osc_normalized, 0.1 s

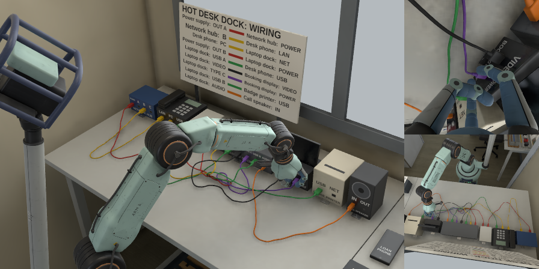R 610 -205 45, 33 0 -94, 94 0 33, 28, tips 0 28 102, 17 9 147, -17 9 146. Base. Camera -504 -883 1179, 59 56 -58, 65 -76 -7

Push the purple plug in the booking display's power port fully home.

[0.001, 0.000, -0.003, 0.000, 0.000, 0.000, 0.61, 0.000, 0.000, 0.000, 0.000, 0.000, 0.000, 0.000, 0.000, 0.000, 0.000, 0.000, 0.000]
